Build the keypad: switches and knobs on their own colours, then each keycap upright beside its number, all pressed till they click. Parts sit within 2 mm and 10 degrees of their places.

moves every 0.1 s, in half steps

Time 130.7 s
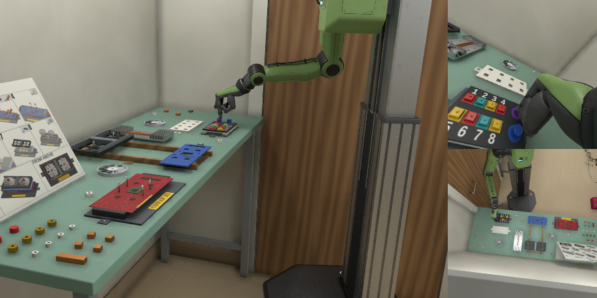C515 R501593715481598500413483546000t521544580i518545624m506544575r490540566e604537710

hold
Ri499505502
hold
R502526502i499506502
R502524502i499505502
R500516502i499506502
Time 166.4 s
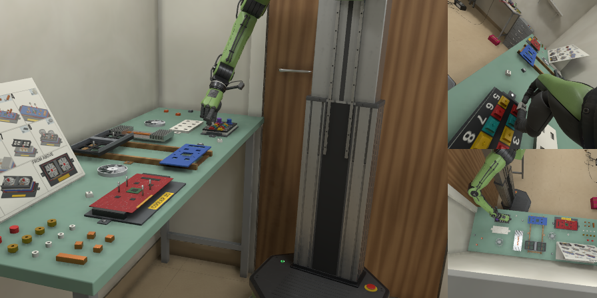C515 R491598689485599502469497405006t518531606i519560608m506544566r490542558e530485726

R505506503
R500504498500500502500
R498504498
R500504498
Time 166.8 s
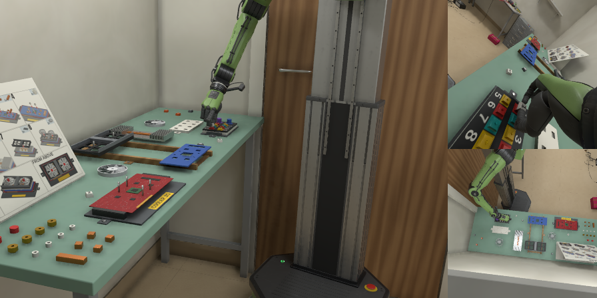C515 R491599689484599502469497405006t518531606i519560607m506544566r490542558e531486726

hold
hold
R500500500
hold
hold
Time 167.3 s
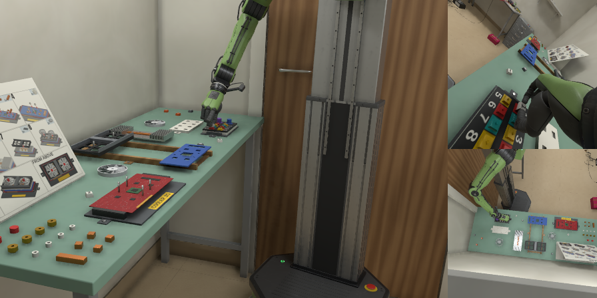C515 R491599689484599502469497405006t518531606i519560608m506544566r490542558e531486726

R500500500499506496500
R500498500499512492500i500498499m500500501r500500501
Ri500499500r500500501
R500500500t500499500i500501500m500500499r500500499
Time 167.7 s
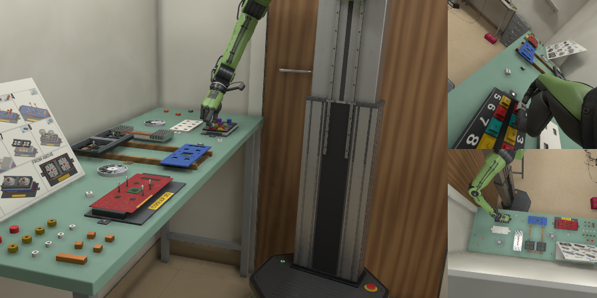C515 R491599689487599502464497407006t518531606i518560608m506544566r490542559e531486726

Rt500497500i500502500m500500499r500500499
R500500500t500496501i500503500
Rt500498500i500504500m500500502r500500501
Rt500501500i499503500m500499505r500499504
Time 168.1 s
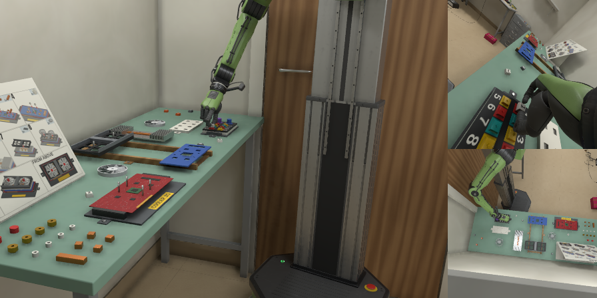C515 R491599689487599502464497407011t518527607i518563608m506544566r490542558e531486726

Rm500500506r500499505
Rm500500505r500499505
Rm500500504r500499504
Rm500500502
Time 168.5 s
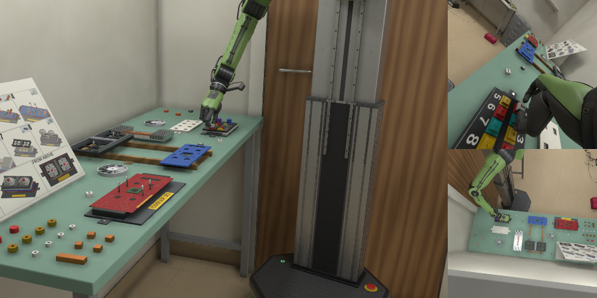C515 R491599689487599502464497407010t518529607i518565608m506543573r490540565e531486726

R500498500m500500501
R500490500499502496500
R500482500499502494500t500504500i501496500m500500501
R500484500499500494500t500505500i501495500
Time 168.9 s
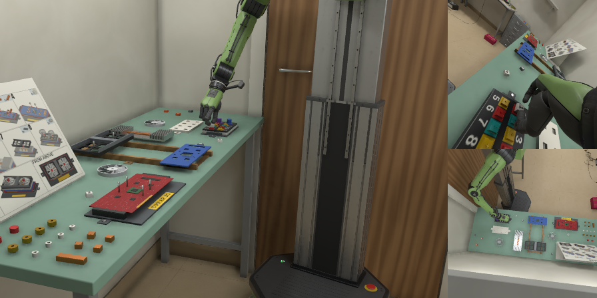C515 R491597689490599502463498407008t518530607i518564608m506543574r490540566e530484727

R500490500497498496500i501495500
R498494502494492503500i500497500
R497498507493486507500t500501500
R499500504495490507500t500498499i500499499
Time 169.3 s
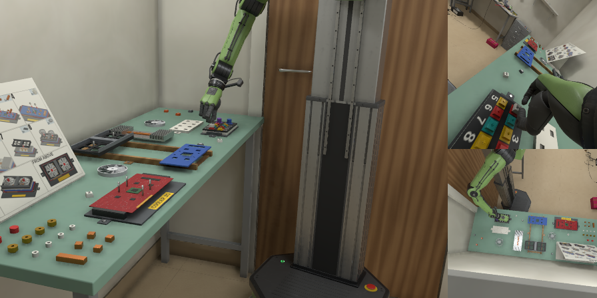C515 R491595689488599498468494405002t518534607i518559608m506543574r490540566e529483727

Rt500501498i500496498m500500498r500501499
Rt500499500i500499500m499500500r500501500
Rt500502499i500498499m500500499r500500499
Rt500504501i501496501m500500501r500500501
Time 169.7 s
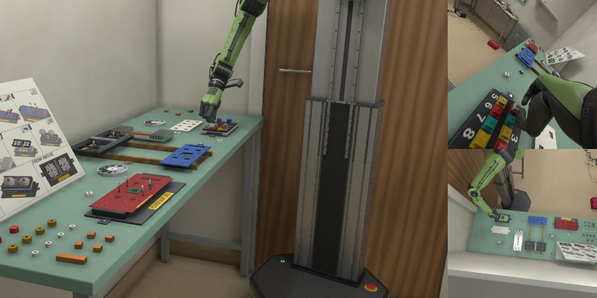C515 R491595689487599497470493405001t518534606i519557607m506543573r490541565e529484727

hold
Rt500503501i500496501r500500501
Rt500503500i500497500
Rt500503500
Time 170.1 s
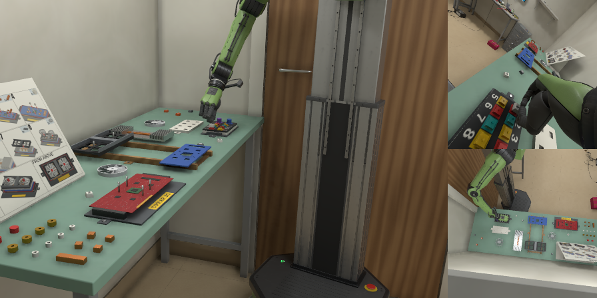C515 R491595689487599497470493405000t518538607i519553608m506543574r490540566e529484727

Rt500504500
R500502500t500500499
R500508500501500504500t500502498i500496498m500500499r500500499
R500524500504500509500m500500497r500500497
R500538500504500513500m500500497
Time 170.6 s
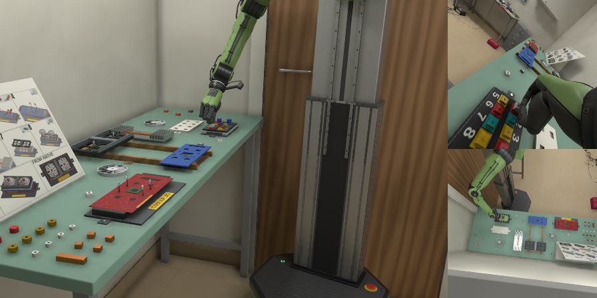C515 R490597689484599497470493405000t517540605i520550606m506543573r490540565e531486726

R502530502t500503500i500497500m500500497r500500497
R496502501500500500500t501506501i501496501m500500497r500500497
Rt501507499i501495499m500500497
Rm500500497r500500497
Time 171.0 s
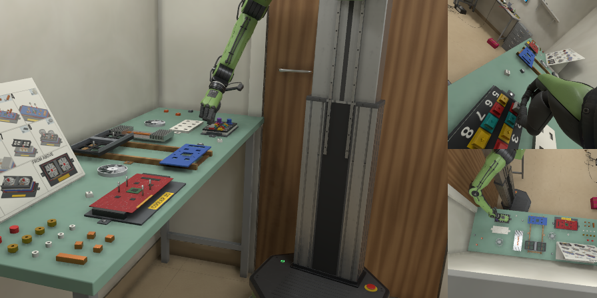C515 R490598689483598497472492404000t518539604i521550605m506543569r490540561e531487725

Rm500500497
Rm500500497r500501497
hold
Rt500502500i499499500m500500501r500500501
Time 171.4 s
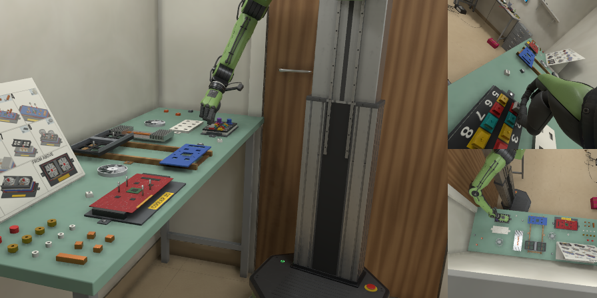C515 R490597689483598497472492404000t518540605i521550606m506543565r490541558e531487725

Rt500495501i499508501m500500505r500499505
R498492500500498500500t500489502i498516502m500500508r500499508
R496476503497492496500t500487504i497516503m500500502
R500456502497488492500m500501504
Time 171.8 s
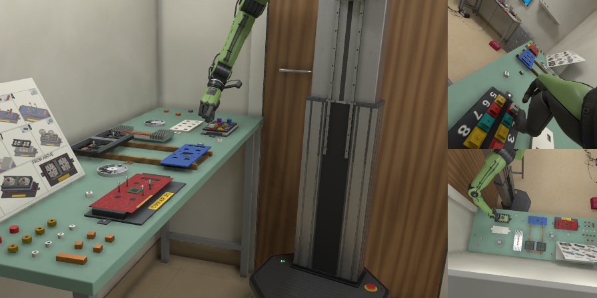C515 R489594689485599495475492403010t517529607i518565608m506543571r490540565e529484726

R506446501496484489500t500497500i499503500
R510452498496486489500
R510466498496490491500
R508482497497494494500
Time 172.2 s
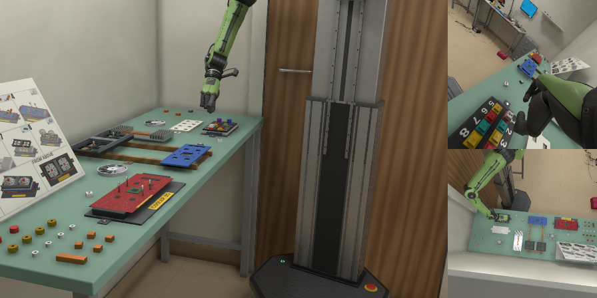C515 R491586689494599492484491402013t517527607i517567608m506544574r490540566e521474729

hold
hold
hold
hold
B500500504
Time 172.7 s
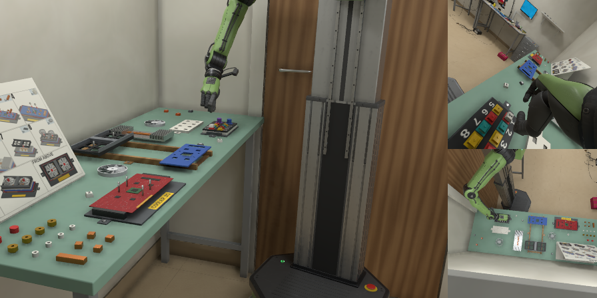C515 R492585688494599491484490402013t517527607i517567608m506544574r490540566e521473729

B500500517
B500500535
B500500549
R499498496 B500500554
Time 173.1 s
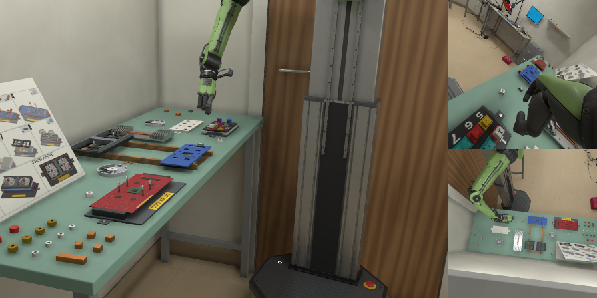C515 R489585679495599491493490401013t517527607i517567608m506544574r490540566e514474721

B500500547
B500500532
R501500504
B505500501
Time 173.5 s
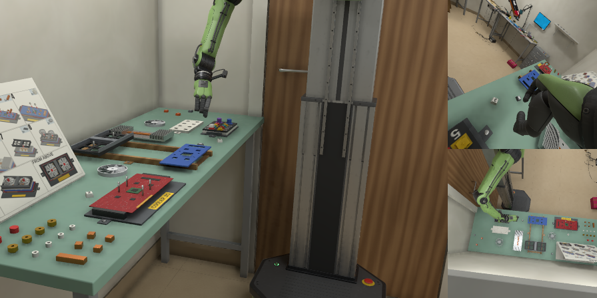C515 R487585667496599491504491400013t517527607i517567608m506544574r490540566e507473712

B512500498
R500500498 B520500498
B528500499
B536500499
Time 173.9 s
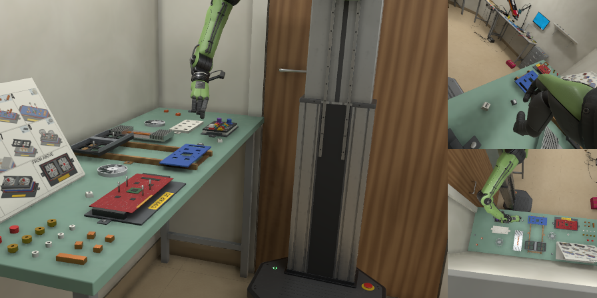C515 R483585658496599490503490401013t517527607i517567608m506544574r490540566e505474705

B542500500
B549500499
B555500499
B559500499
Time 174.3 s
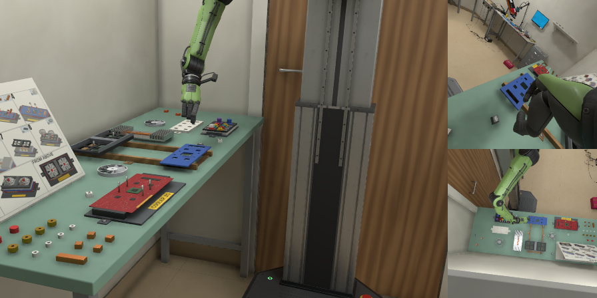C515 R476585638496599490503490401013t517527607i517567608m506544574r490540566e498474685

B563500500
B566500500
B568500500
B569500499
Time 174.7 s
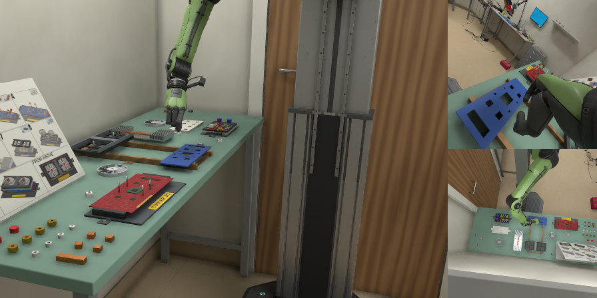C515 R467585613496599490503490401013t517527607i517567608m506544574r490540566e489474658

B571500499
B570500499
B568500500
B566500500
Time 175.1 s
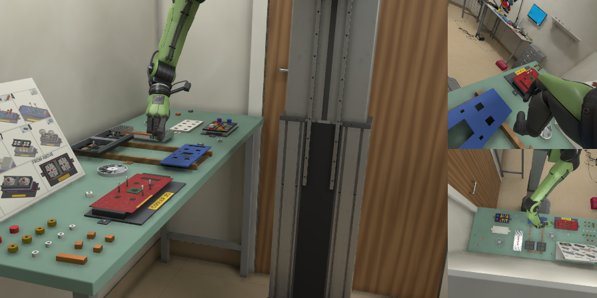C515 R457585584496599491503491400013t517527607i517567608m506544574r490540566e479473630

B563500500
B558500499
B554500499
B549500499
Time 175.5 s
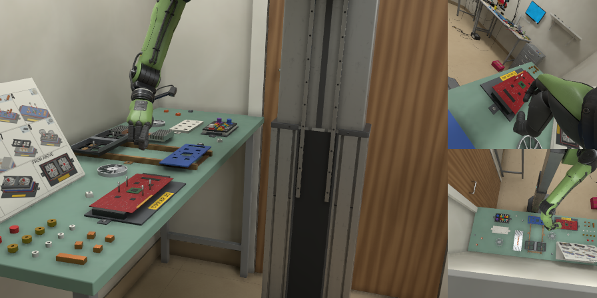C515 R447585557496599490503491400013t517527607i517567608m506544574r490540566e470473605

B542500500
B535500500
B528500500
B520500500
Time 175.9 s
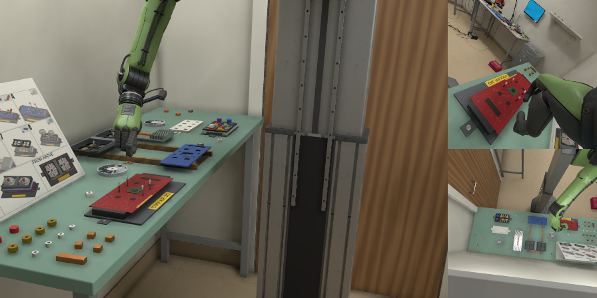C515 R442585544496599491503491400013t517527607i517567608m506544574r490540566e464473590

B512500500
B505500498
B500500487
B499500470
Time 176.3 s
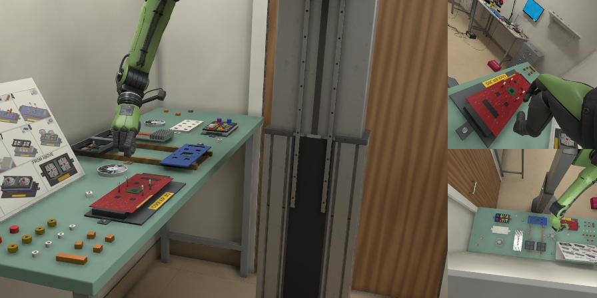C515 R442585545495599491500491400013t517527607i517567608m506544574r490540566e464473588

B500500455
R500500502 B500500452
B500500460
B500500478
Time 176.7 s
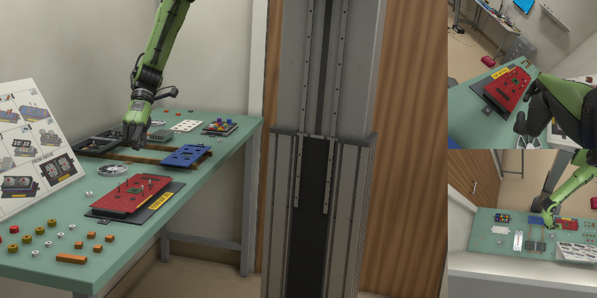C515 R446585560494599491487490401013t517527607i517567608m506544574r490540566e473474600

hold
hold
hold
hold
